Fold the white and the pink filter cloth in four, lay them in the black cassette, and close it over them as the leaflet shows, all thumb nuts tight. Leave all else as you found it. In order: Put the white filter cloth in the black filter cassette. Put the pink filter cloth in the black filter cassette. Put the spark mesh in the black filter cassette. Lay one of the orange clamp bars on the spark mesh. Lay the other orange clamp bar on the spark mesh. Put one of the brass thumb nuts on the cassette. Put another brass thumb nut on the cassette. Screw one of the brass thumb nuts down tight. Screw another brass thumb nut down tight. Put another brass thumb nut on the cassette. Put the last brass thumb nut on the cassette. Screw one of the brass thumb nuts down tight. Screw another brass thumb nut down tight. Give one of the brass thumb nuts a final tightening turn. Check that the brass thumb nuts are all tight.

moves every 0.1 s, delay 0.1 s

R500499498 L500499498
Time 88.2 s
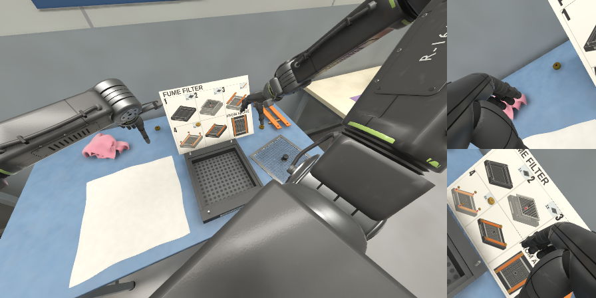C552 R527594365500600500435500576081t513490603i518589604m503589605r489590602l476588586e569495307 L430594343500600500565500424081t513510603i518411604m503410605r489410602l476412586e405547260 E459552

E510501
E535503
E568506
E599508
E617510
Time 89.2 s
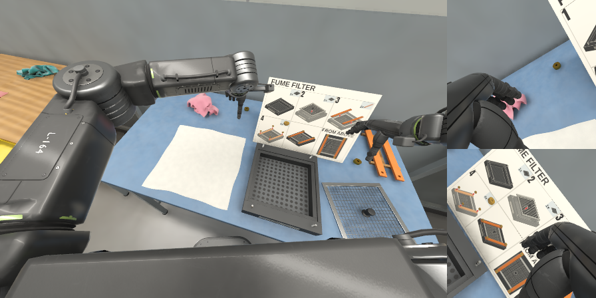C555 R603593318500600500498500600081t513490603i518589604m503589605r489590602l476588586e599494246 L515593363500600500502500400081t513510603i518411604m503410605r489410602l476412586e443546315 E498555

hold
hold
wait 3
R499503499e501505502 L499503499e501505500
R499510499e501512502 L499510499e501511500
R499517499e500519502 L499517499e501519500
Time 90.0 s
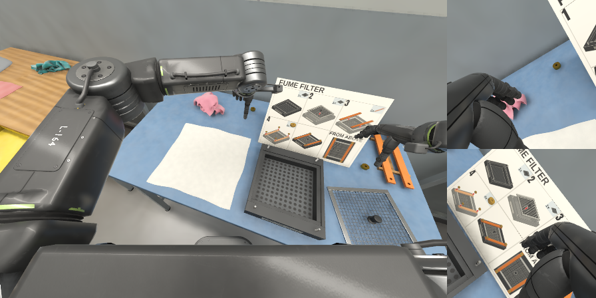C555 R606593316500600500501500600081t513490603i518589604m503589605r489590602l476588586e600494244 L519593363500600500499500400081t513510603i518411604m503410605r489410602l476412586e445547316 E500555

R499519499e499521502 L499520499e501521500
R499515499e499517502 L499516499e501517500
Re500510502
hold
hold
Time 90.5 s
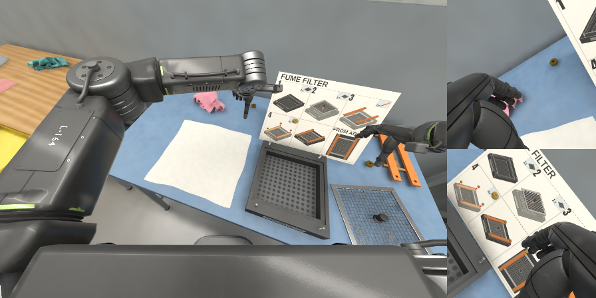C555 R606593316500600500501500600081t513490603i518589604m503589605r489590602l476588586e599494243 L519593363500600500499500400081t513510603i518411604m503410605r489410602l476412586e445546316 E500555

hold
R499500499
hold
hold
B500503498
B501512491
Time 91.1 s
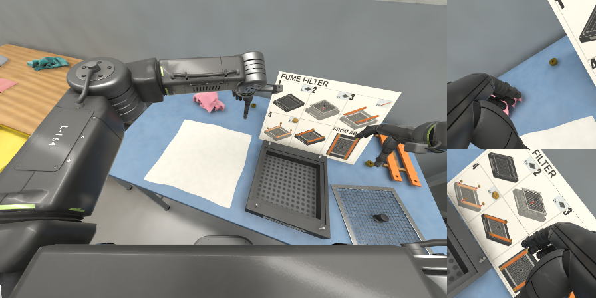C555 R606593316500600500501500600081t513490603i518589604m503589605r489590602l476588586e600494244 L519593363500600500499500400081t513510603i518411604m503410605r489410602l476412586e445546316 E500555

B502524482
B502536472
B503547465
B505555458
B506561454
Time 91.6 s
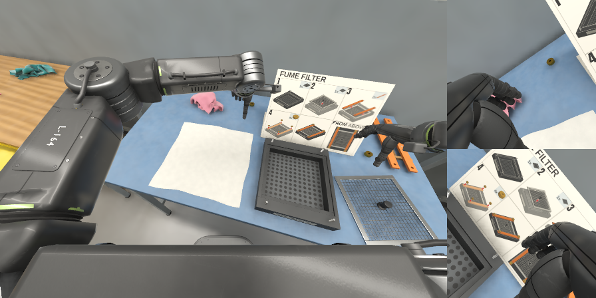C555 R605593316500600500501500600081t513490603i518589604m503589605r489590602l476588586e599494244 L518593363500600500500500400081t513510603i518411604m503410605r489410602l476412586e444546317 E500555

B506564452
B506564451
B505561453
B504556458
B504548464
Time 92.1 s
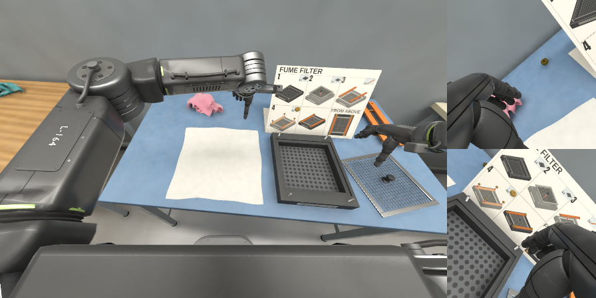C555 R606593316500600500501500600081t513490603i518589604m503589605r489590602l476588586e603494245 L519593363500600500499500400081t513510603i518411604m503410605r489410602l476412586e447546316 E500555

B503538471
B502527479
B501514489
hold
hold
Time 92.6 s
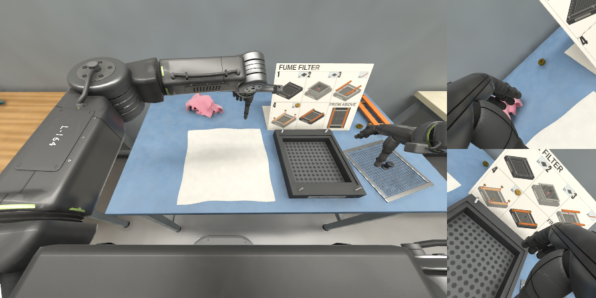C555 R606593316500600500501500600081t513490603i518589604m503589605r489590602l476588586e601494243 L519593363500600500499500400081t513510603i518411604m503410605r489410602l476412586e447546316 E500555

hold
hold
hold
hold
hold
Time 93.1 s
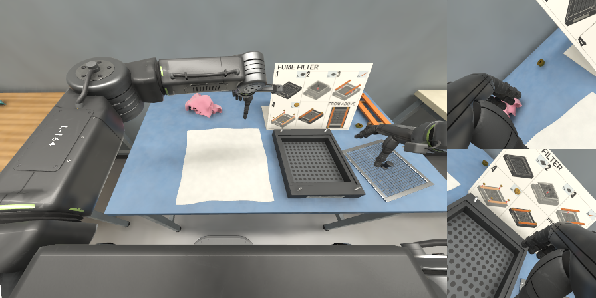C555 R606593316500600500501500600081t513490603i518589604m503589605r489590602l476588586e600494244 L519593363500600500500500400081t513510603i518411604m503410605r489410602l476412586e445546316 E500555

hold
hold
hold
hold
Rt500503501i500497501m500497500r500497500l500498501 L476511489t500497501i500503501m500503500r500503500l500502501e480489498
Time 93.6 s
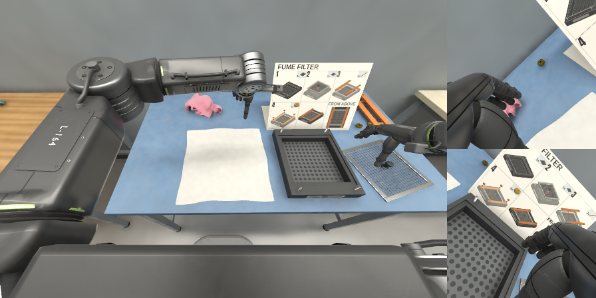C555 R606593316500600500501500600081t513490603i518589604m503589605r489590602l476588586e600494244 L519593363500600500499500400081t513510603i518411604m503410605r489410602l476412586e445546316 E500555

Rt500508501i500491501m500491500r500491500l500494503 L455523478500499500500t500492501i500509501m500509500r500509500l500506503e459476493
Rt500512501i500488501m500488500r500488500l500492504 L436533470t500488501i500512501m500512500r500512500l500508504e447466488
Rt500512500i500488500m500488500r500488500 L427538465499498500500t500488500i500512500m500512500r500512500e442474485
Rt500511500i500490500m500488500r500488500l501494503 L424539464499498500500t500489500i500511500m500512500r500512500l501506503e440489483
Rt500504500i500498500m500498500r500494500l501493502 L424540463499498500500t500496500i500502500m500502500r500506500l501507502e436504480
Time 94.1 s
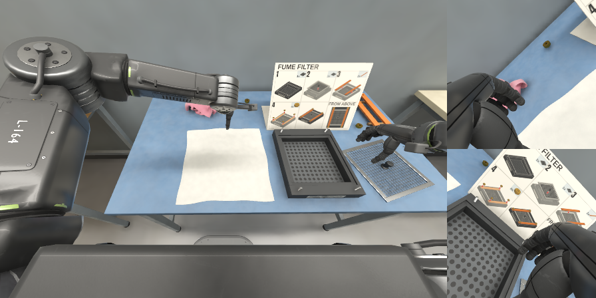C555 R606593316500600500501500600057t513504605i518573606m503574605r490574602l477579590e600494244 L497605353500600501501501400057t513496605i518427606m503426605r490426602l477421590e426538313 E500555

Rt501519499i500490500m500494500r500496500l500492502 L426540464499498500500t501481499i500510500m500506500r500505500l500508502e439515478
Rt500503500i500497500m500497500 L429541465t500498500i500500499m500501500r500502500e441519475
Rt501515498i500492499m500494499l500498500 L436543468t501484498i500509499m500506499e446526474
Rt499494500i500502500m500499500r500499500 L444545472499499500500t499506500i500498500m500501500e455530475
L454547477
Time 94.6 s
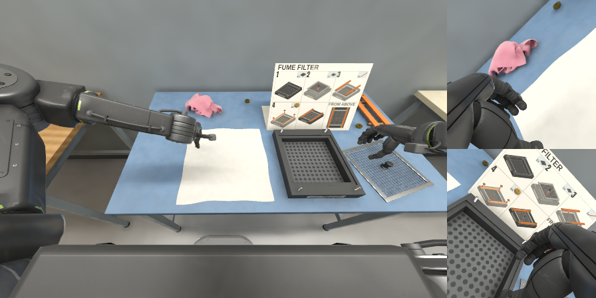C555 R606594316500600500501500600037t513518604i518566605m503568605r490570602l477571592e600494244 L471622341500600501502501400037t513482604i518434605m503431605r490430602l476429592e404546303 E500555

L463545481
L475533487
L486519492
hold
hold
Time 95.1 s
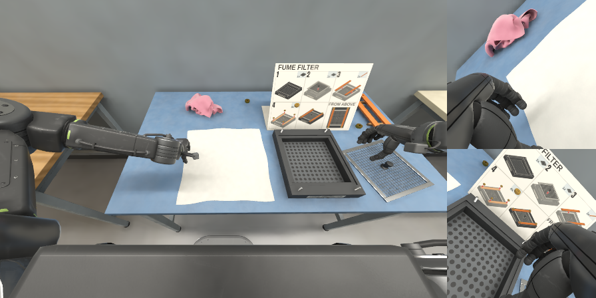C555 R606593316500600500501500600047t512509605i518569606m503569605r490570602l477571592e601494244 L462634336500600500503500400048t512491605i518431605m503430605r490430602l476429592e397553298 E500555

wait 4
R499499498
hold
hold
R499499498
hold
hold
R500499499
R502500498501502501500
R507501496502505502500
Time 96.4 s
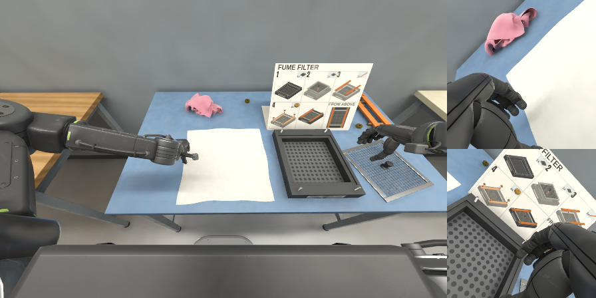C555 R606593315500600500501500600047t512509605i518569606m503569605r490570602l477571592e600494244 L461634336500600500503500400048t512491605i518431605m503430605r490430602l476429592e396554298 E500555

R512504494504509505500
R516509492506513507500
R517516491507517510500
R513524491507519513500
R505533494506520516500
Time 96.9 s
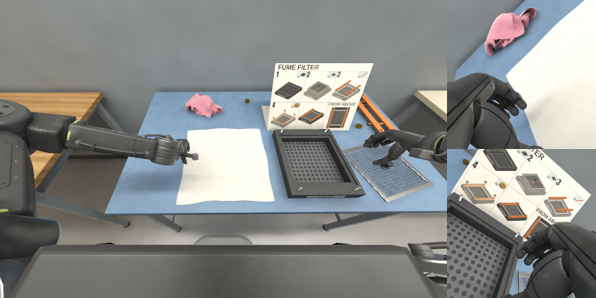C555 R611597313492599507516494599047t512509605i518569606m503569605r490570602l477571592e607500236 L461634336500600500503500400048t512491605i518431605m503430605r490430602l476429592e396554298 E500555

R492542499504519519500
R475549507502516521500e540582487
R456552516499511521500e536590501
R436550525497505521500e530593519
R418544532495499518500e522589540
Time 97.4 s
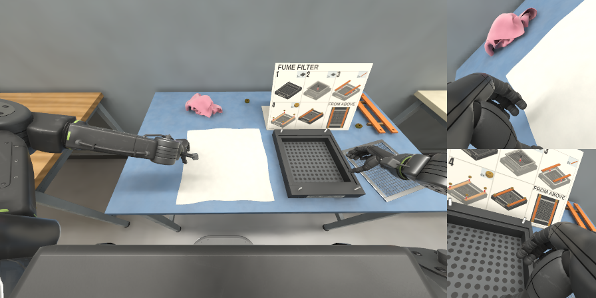C555 R604614316468594515539498592047t512509605i518569606m503569605r490570602l477571592e623528227 L461634336500600500503500400048t512491605i518431605m503430605r490430602l476429592e396553299 E500555

R404533536494493514500e512578559
R396522536494487508500e502566574
R395510533495483501500e493548583
R401500527496480495500e483529588
R413492522498479488500e475507590
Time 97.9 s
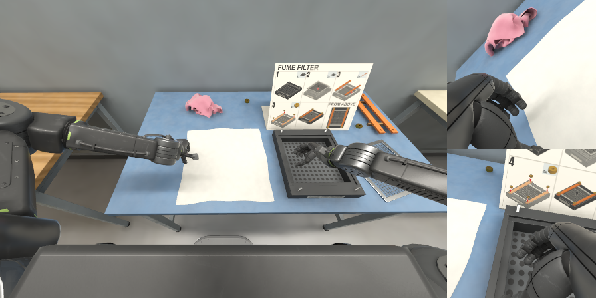C555 R566626329453588503527511595047t512509605i518569606m503569605r490570602l477571592e628558248 L461634336500600500503500400048t512491605i518431605m503430605r490430602l476429592e396554298 E500555

R428487517500479482500e469487586 L499499498
R445484514503481478500e466475576
R460483512504484476500e465466565 Le500500501
R474483511506487476500e466462552
R484483510506491478500e468463541
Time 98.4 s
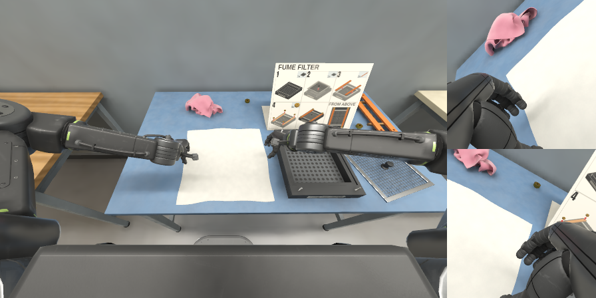C555 R541621336480598495503506600047t512509605i518569606m503569605r490570602l477571592e615553283 L461634336500600500503500400048t512491605i518431605m503430605r490430602l476429592e396554298 E500555

R491485508506493481500e473468530
R496487506505495486500e479475520
R498492503503497491500
R500495501
R500498500
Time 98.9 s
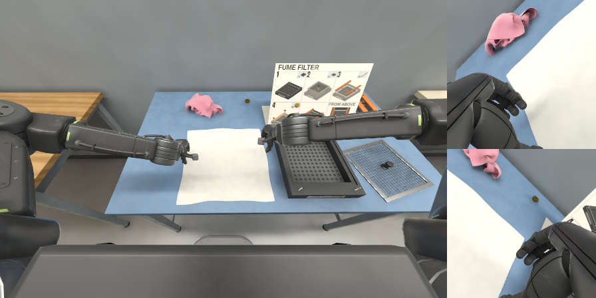C555 R540617338499600500497500600047t512509605i518569606m503569605r490570602l477571592e608544291 L461634336500600500503500400048t512491605i518431605m503430605r490430602l476429592e396554298 E500555

hold
hold
R500515499 L500504499
R500531499501500499500 L500508499
R500545499e491524512 L500512500
R500549499e490528512 L500514500
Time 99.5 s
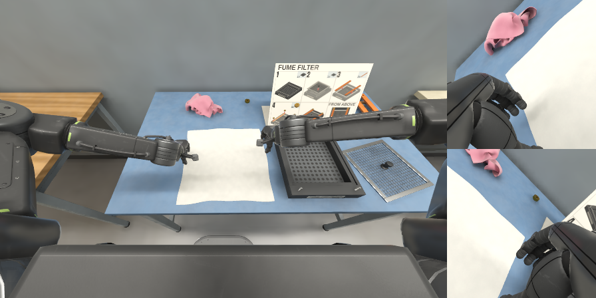C555 R540622339500600500497500600047t512509605i518569606m503569605r490570602l477571592e606548294 L461635336500600500503500400048t512491605i518431605m503430605r490430602l476429592e397555298 E500555

R500549498e494534507 L500515500e503507503
R500545498e495536504 L500515499e506506505
R500538498 L500514499e506508504
R501531498 L501515499
R500523499 L501515499
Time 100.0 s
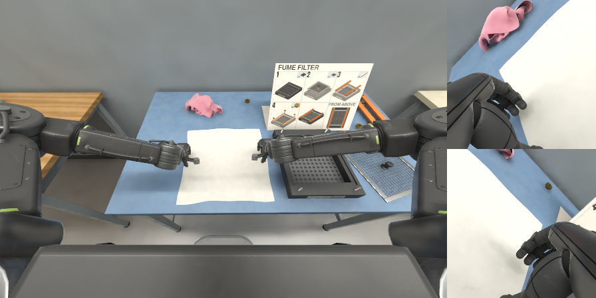C555 R540640339501600500497500600047t512509605i518569606m503569605r490570602l477571592e604559296 L461641336500600500503500400048t512491605i518431605m503430605r490430602l476429592e398558299 E500555

R500518499 L500514499e502514500
R500511499 L499510499e501511499
Le501508499
hold
R500501499
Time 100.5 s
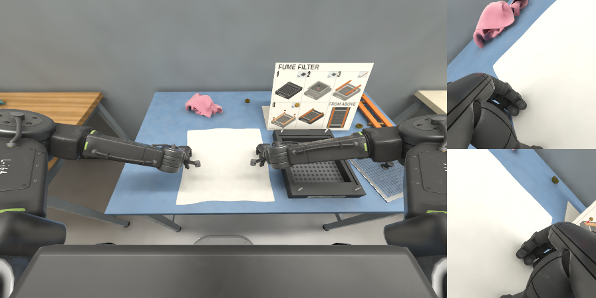C555 R540645339501600501497500600047t512509605i518569606m503569605r490570602l477571592e603562296 L461645336500600500503500400048t512491605i518431605m503431605r490430602l476429592e399561299 E500555

hold
Rt501500500
R500501499t501503500i500498500m500497500r500497500l500497500 L500501499t500497500i500503500m500503500r500503500l500502500
Rt501505500i500496500m500495500r500495500l500495500 Lt500495500i500505500m500505500r500505500l500504500
Rr500495500l500495500 Lr500505500
Rt500505500i500495500m500495500r500495500l500495500 Lt500495500i500505500m500505500r500505500l500503500
Rt500504500i500495500m500495500r500495500l500495500 Lt500495500i500505500m500505500r500505500l500503500
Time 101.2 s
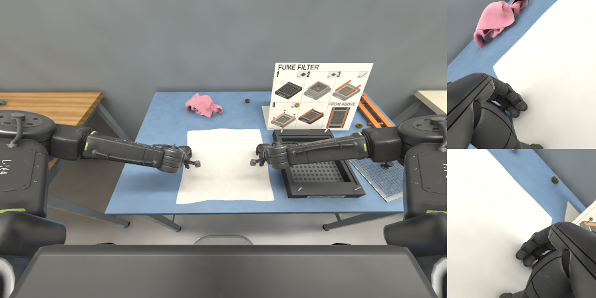C555 R540645339500600501497499600042t513512604i518567606m503566605r490566602l477567592e603562296 L461645336500600500503500400042t512488605i518434605m504434605r490434602l476432592e399562300 E500555

Rt500504500i500494500m500495500r500495500l500495500 Li500505500r500505500l500504500
Rt500504500i500494500m500495500r500495500l500495500 Lt500495500i500506500m500504500r500505500
Rt500505500i500494500m500495500r500495500l500495500 Li500506500m500504500r500505500l500504500
Ri500494500m500495500r500495500l500495500 Lt501495500i500506500m500504501r500505500l500504500
Rt500505500i500494500m500495500r500495500l500495500 Lt501495500i500506500m500504501r500505500l501504500
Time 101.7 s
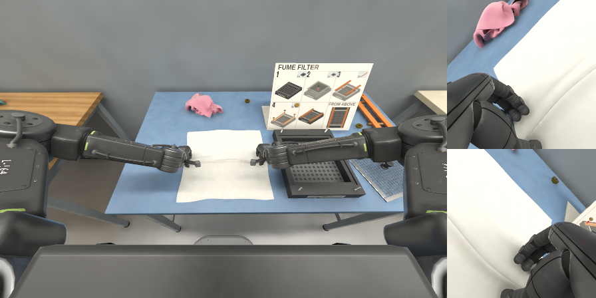C555 R540645339500600501496499600030t512516605i517560606m503559605r490558602l477559592e603562296 L462645336500600500503500400030t512483605i518441606m504440605r490442602l476437592e399562300 E500555

Rt500505500i500493500m500495500r500495500l500495500 Lt500495500i500506500m500505500r500505500l501505500
Rt500505500i500493500m500495500r500495500l500495500 Lt500495500i500506500m500505500r500505500l500505500
Rt500506500i500493500m500495500r500494500l500495500 Lt500495500i500507500m500505500r500505500l500505500
Rt500506500i500493500m500495500r500494500l500495500 Lt500494500i500507500m500505500r500505500l500506500
Rt500506500i500493500m500495500r500494500l500495500 Lt500494500i500507500m500505500r500505500l500506500
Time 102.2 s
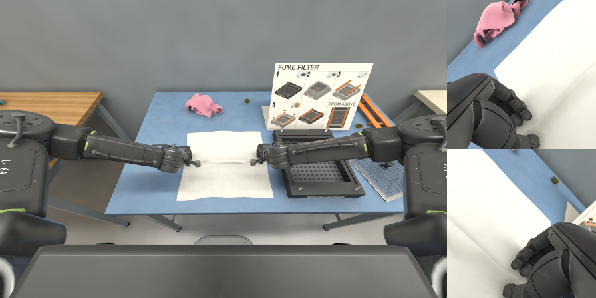C555 R540645339500600501497499600016t512522605i517551606m503551605r490550602l477551592e603562296 L462645337500600500503500400017t512477605i518449606m504448605r490450602l477444592e399561300 E500555

Rt500507500i500492499m500495500r500494500l500495500 Lt500494500i500507499m500505500r500505500l500506500
Rt500507500i500491498m500494500r500494500l500495500 Lt500493499i500508498m500505500r500506500l500506500
Rt500507500i500492498m500494500r500494500l500494500 Lt500492499i500507498m500505500r500506500l500506500
Rt500508499m500494499r500495499l500494500 Lt500492499m500506499r500506500l500506499
Rt500505498i500498499m500497499 Lt500497499i500501499m500506499l500506499
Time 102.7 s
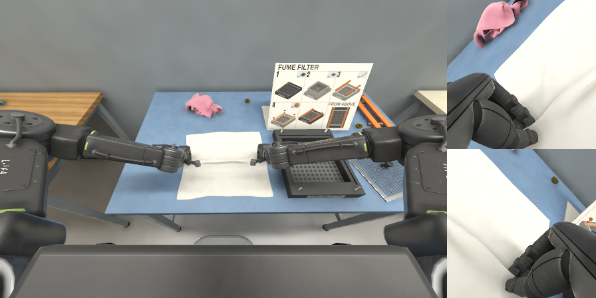C555 R540645339500600501497499600002t512528606i518542605m503544606r489541603l476544592e603562297 L462645337500600500503500400004t513473605i518457606m504455606r489458603l476454592e399561300 E500555

Rt501513496i499493498m500496498 Lm500506499
Rt502519493i498490496m500495497 Lt500491498i499504499m500502499
Rt503524491i498487495m501494497 Lt502483496i499506498m500502498
Lt502476492i499510496m500504497
Lt503475491i498512495
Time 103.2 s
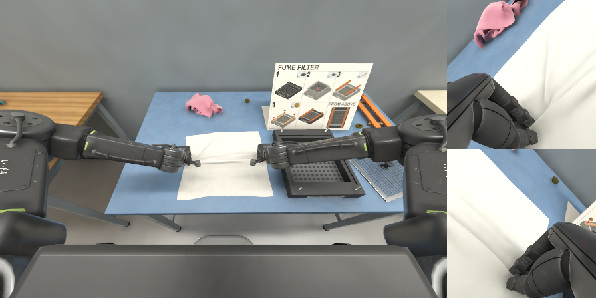C555 R540645339500600500496500600000t512531605i517541605m503542606r489538602l476539592e603562297 L462645337500600500503500400001t512471605i518459605m503457606r490462603l476460591e399561300 E500555

Lt502476490m501507496
hold
Lm501507497
R500501500 L499501499
R500494500 L499495499
R500486500 L499486499
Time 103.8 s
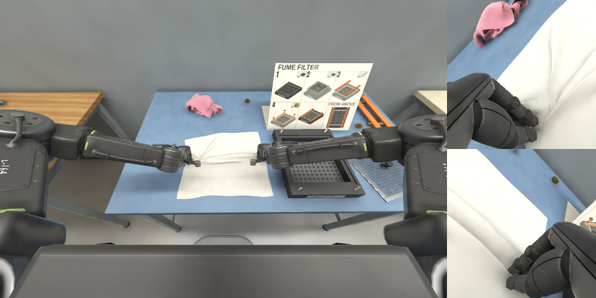C555 R540645339500600500496500600000t513531605i518540605m504542606r489538602l476539592e603562297 L462645336500600500503500400000t512470605i522461605m503457606r489462603l476460591e398561300 E500555

R500475500 L499476499
R500469498 L500469499
R500475498 L500475498t503477491
R501485498 L500485499
L500494499500500501500
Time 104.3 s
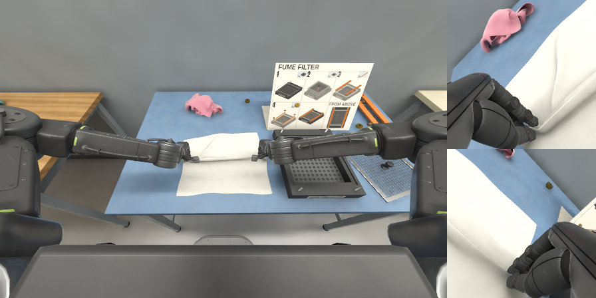C555 R540637339500600501497499600000t513532605i518541605m504541606r489538602l476539592e605558295 L462637336500600500503500400000t512469605i522461604m503457606r489462603l476460591e397557298 E500555

hold
R500499499
hold
R500496500 L499496501
R500479510500501500500e498485503 L499479513500501500500e500483500
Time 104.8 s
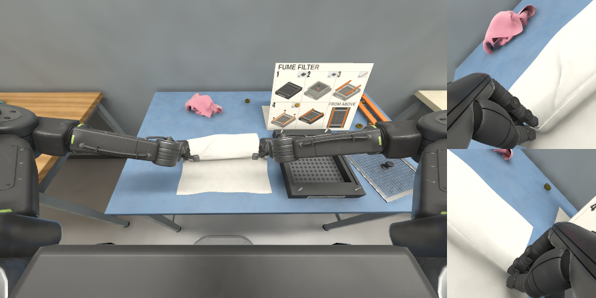C555 R540636339500600500497500600000t513532605i518541605m504541606r489538602l476539592e605557294 L461636336500600500503500400000t512469605i522461604m503457606r489462603l476460591e396556298 E500555

R500459521500502500500e497473503 L498459527500502500500e500470499
R499443530500503500500e497465502 L498443538500503500500
R499436535500503500500e495464502 L497436542500503500500
R499434539e492465503 L498434545
R500435543e489466504 L499435547
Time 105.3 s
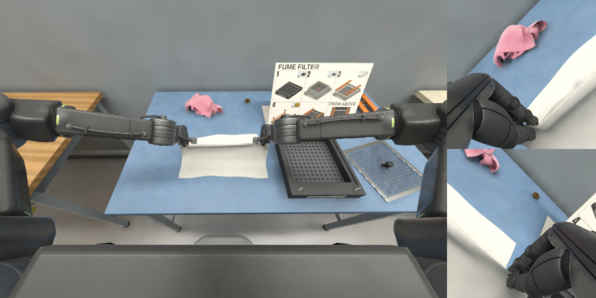C555 R540621347500600500499500600000t513532605i518541605m504541606r489538602l476539592e605548295 L461621346499600500501500400000t512469605i522461605m503457606r489462603l476460591e396546297 E500555

R500441548 L500441550
R500450551 L500449552
R500468544 L500468544
R500488530 L500488530
R500510500 L499510500
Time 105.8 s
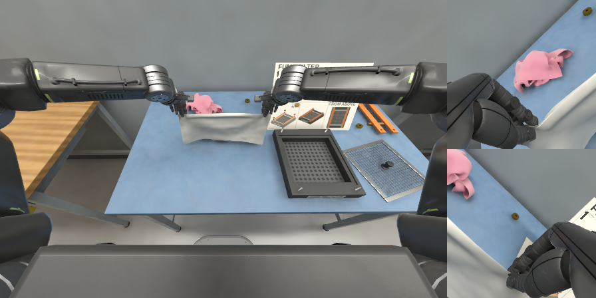C555 R540600365500600500500500600000t513532605i518541605m504541606r489538602l476539592e599538298 L461600365500600499500499400000t512469605i522461605m503457606r489462603l476460591e401536299 E500555

R501526472 L499525472
R501536450e516515490 L499536450e484514491
R501542439e518517489 L500542439e483517490
R501546437 L500547437e485521492
R500549441 L500549440e488527494
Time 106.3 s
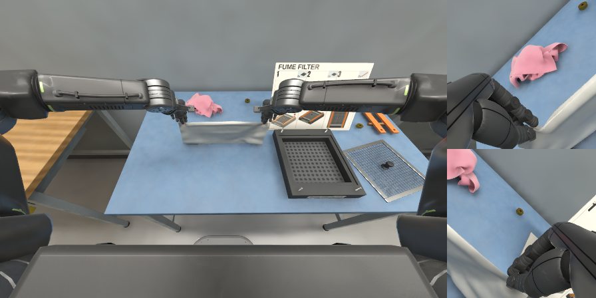C555 R540610355501600501500499600000t513532605i518541605m504541606r489538602l476539592e604543295 L461610355499600500500500400000t512469605i522461605m503457606r489462603l476460591e397541297 E500555

R500549447 L500549448e490527496
R500548454 L499548454e494529498
R500547461 L500547461e498529501
R500547466 L500547466
R500548470 L500548470
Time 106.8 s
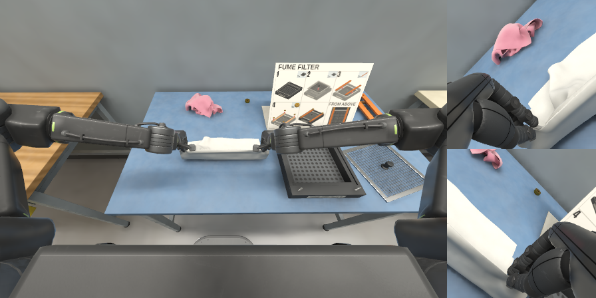C555 R540627337501600501500499600000t513532605i518541605m504541606r489538602l476539592e606551294 L461627338499600500500500400000t512469605i522461605m503457606r489462603l476460591e394550296 E500555

R500546473 L500546474
R500535480 L500534481
L500520488
hold
hold
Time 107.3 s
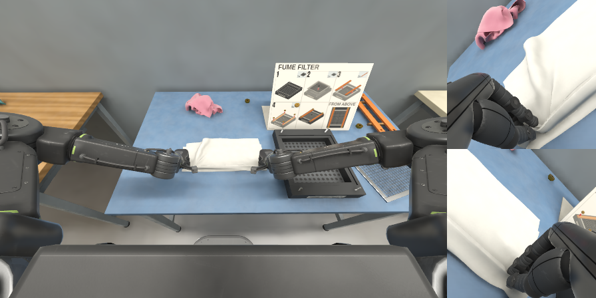C555 R540642329500600500500500600000t513532605i518541605m504541606r489538602l476539592e605562294 L461642329500600500500500400000t512469605i522461604m503457606r489462603l476460591e395561296 E500555

L499502498
hold
R501500498 L499500498
R501499494e500498501 L499499494e501497500
R501498489 L499498489
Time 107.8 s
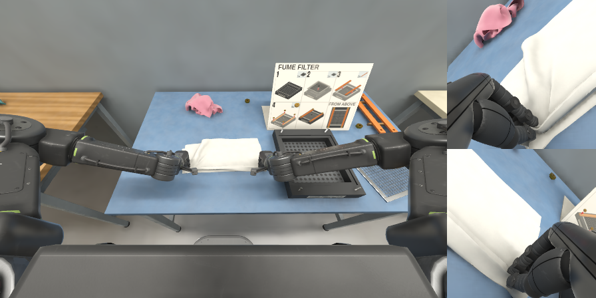C555 R540643328500600500500500600000t513532605i518541605m504541606r489538602l476539592e605562294 L461643329500600500500500400000t512469605i522461604m503457606r489462603l476460591e395561296 E500555

R501497485 L499498485
R501498483 L499498482
R501499481 L499500481
R501501482 L499501481
R501501486
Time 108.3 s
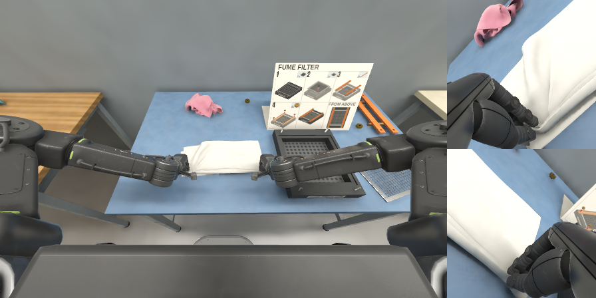C555 R540642323500600501500499600000t513532605i518541605m504541606r489538602l476539592e607563293 L460643323500600500500500400000t512469605i522461605m503457606r489462603l476460591e394562295 E500555

hold
L499500496
hold
hold
hold
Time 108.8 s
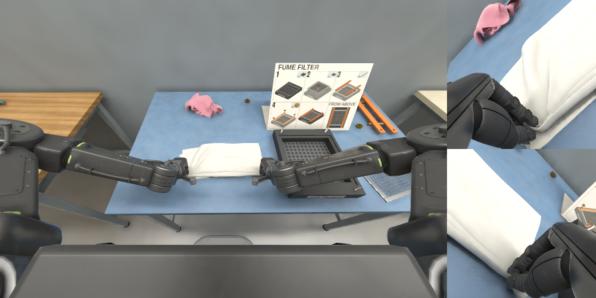C555 R540643320500600500500500600000t513532605i518541605m504541606r489538602l476539592e607564292 L460643321500600500500500400000t512469605i522461605m503457606r489462603l476460591e394563295 E500555

Rt501519492i498491496m500497498r500503501l499503500 Lt503481493i495507497m500504498r500498500l500498501
Rt500503497i500505500m499509500r499511502l497512502 L500499499t502496498i496495501m500493500r499491501l497490502
R501499499t500486500i500520501m499520501r499523501l498522501 Lt501514500i497479502m500484500r499479501l499477501
Rt500479500i500524500m500523500r499523500l501526499 Lt501521500i500473501m500481500r499472501l500476500
Rt500478500i499521499m500515499r501515499 Lt500521500i499478499m500485499r500480499l502483499
Rt500488500m500509499r501509499 Lt500511499i499488498m500489499r501490498l501491499
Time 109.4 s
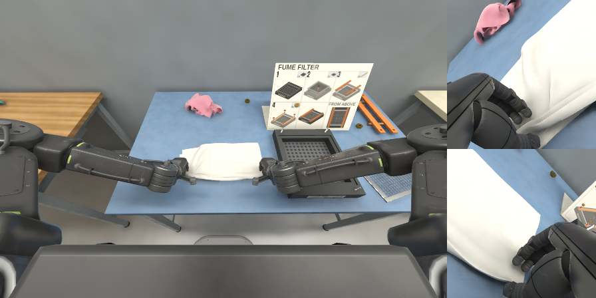C555 R540643320500600500500500600036t513515605i518564606m504563605r489562603l476566592e607564292 L460643321499600500500500400036t512486605i519436607m503439606r488435604l475435593e394562295 E500555

Rt500496500i500504500r501506499l501504500 Lr501497498l502495499
hold
Rr500502500
hold
R500499499 L500499499
R500497499 L500497499
R500491500 L500491499
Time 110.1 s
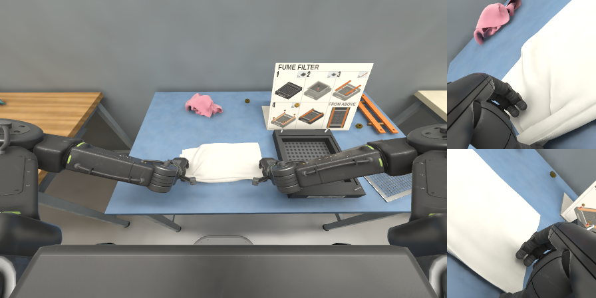C555 R540643320500600500500500600044t513511605i518568606m503567605r489568602l476570592e607564292 L460643321499600500500500400045t513489604i518432605m503432605r489432602l477430592e394562295 E500555

R500483501e501489500 L500483500
R500474502e503483499 L500474501e496482498
R500467502e503479498 L500467503
R500468502 L500468503
R500478501 L500478501
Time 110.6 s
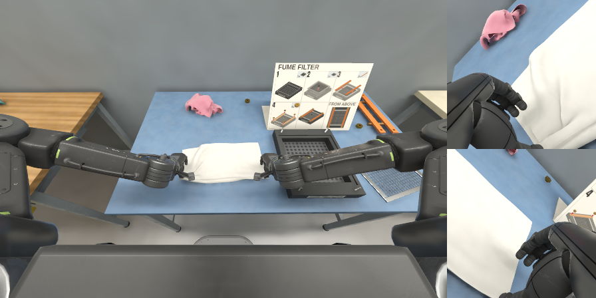C555 R540633321500600500500500600044t513511605i518568606m503567605r489568602l476570592e609557291 L460633322500600500500500400045t513489604i518432605m503432605r489432602l477430592e392556294 E500555

L500488500
hold
hold
hold
hold
R488498498500486500500 L511499518500514500500
